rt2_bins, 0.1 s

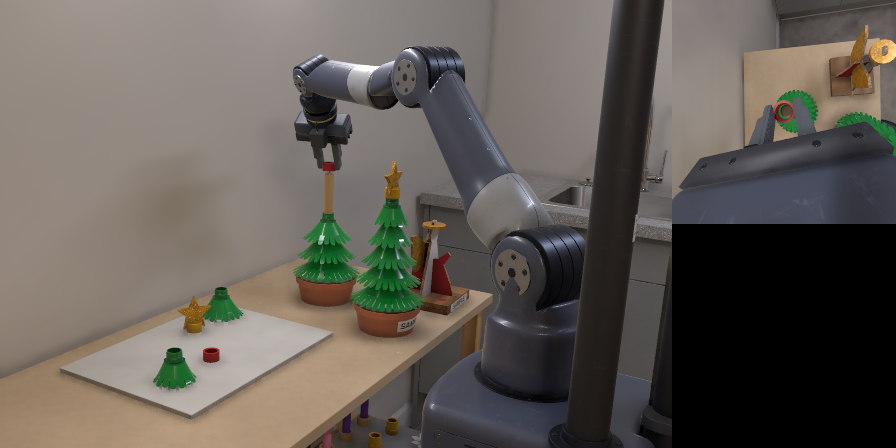R 643 -358 311, 13 -51 -85, -97 -24 -1, 28. Base. Camera -239 1067 588, 50 -83 -24, -85 -52 3

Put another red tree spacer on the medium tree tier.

0 128 128 124 128 128 128 255 128 128 128
